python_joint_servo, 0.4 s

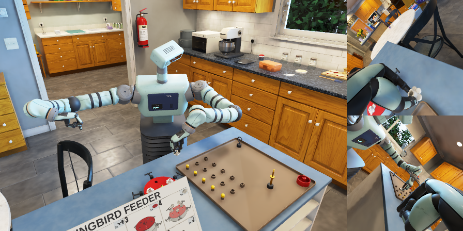R joints 57 83 -15 66 -87 135 56, 481 -411 201, 0 43 -90, -1 90 43, 0, tips 18 37 67, 15 40 105, 5 37 63. L joints 84 47 -48 94 112 -84 15, 558 37 93, 1 0 -100, -34 94 -1, 4, tips 13 -27 104, 13 -50 105, 6 -38 53. Torso joints 157. Base. Camera 1486 -62 752, -89 8 -45, 10 100 -1
right.servo_j([0.994, 1.451, -0.260, 1.144, -1.520, 2.361, 0.981])
right.gripper.move(0.000)
right.move_thumb(0.018, 0.037, 0.067)
right.move_index(0.015, 0.040, 0.105)
right.move_middle(0.005, 0.037, 0.063)
left.servo_j([1.474, 0.818, -0.841, 1.647, 1.954, -1.460, 0.269])
left.gripper.move(0.004)
left.move_thumb(0.013, -0.027, 0.104)
left.move_index(0.013, -0.050, 0.105)
left.move_middle(0.006, -0.038, 0.053)
torso.move(0.157)
base.move(0.000, 0.000, 0.000)

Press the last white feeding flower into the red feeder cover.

right.servo_j([1.015, 1.440, -0.281, 1.123, -1.535, 2.372, 0.967])
left.servo_j([1.474, 0.807, -0.843, 1.625, 1.956, -1.461, 0.256])
left.gripper.move(0.000)
left.move_thumb(0.014, -0.039, 0.100)
left.move_index(0.015, -0.039, 0.102)
base.move(0.046, -0.034, -0.001)
